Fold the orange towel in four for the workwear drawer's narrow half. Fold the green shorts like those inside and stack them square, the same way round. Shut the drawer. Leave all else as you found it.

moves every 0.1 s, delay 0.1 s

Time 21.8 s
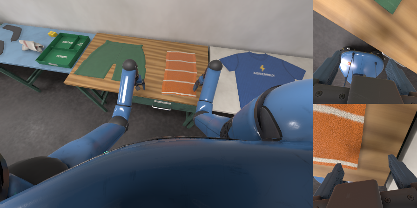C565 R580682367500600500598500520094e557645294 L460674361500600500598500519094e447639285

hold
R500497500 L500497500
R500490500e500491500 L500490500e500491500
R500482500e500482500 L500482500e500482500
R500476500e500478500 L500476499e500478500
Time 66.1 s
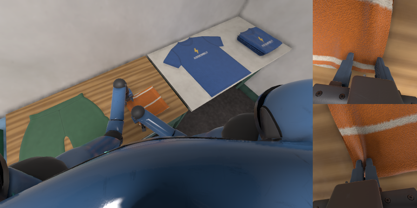C565 R466699313493599515585498552015e537653262 L441699349502600501414502449046e439647269

R499496498500500497500 L498496498501500498500
R498496498499501496504 L497498498502500497500
R496496497499501495500 L496499497502500497500
R495497496500500495503 L495499497502500497500
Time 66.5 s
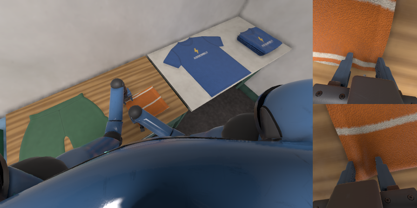C565 R465697312498599515585494552044e534653264 L440697349505600503414506449049e439648268

R495498496500500496500 L495499497502500497500
R495498496499500497500 L496499497501500498500
R496499497499500498500 L497500497501500498500
R497500498500500498500 L498500498
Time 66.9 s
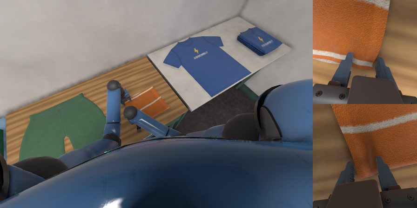C565 R463696311504599514585489552047e530652265 L438697347509599505415511449049e438649265

R499500499
hold
hold
R501501500 L500501499
R501502500 L500502499
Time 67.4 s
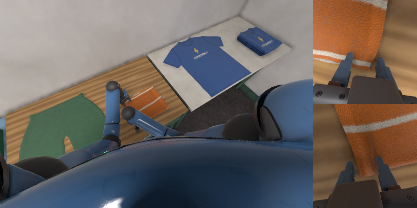C565 R462696310506599514585487551047e529652266 L438697347511599506415512449049e437649264

R500504500499500500500 L499504499
R500506500 L499505499
R501506500 L499506499
R501506500499500500500 L499506499
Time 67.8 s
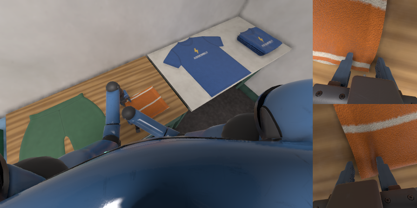C565 R463698310506599513585488552047e529652266 L437698347511599506415512449049e437649264

R501505500 L500504498500499500500
R500503500 L500503499
R500501500500500499500 L500501500501500500500
R500500500
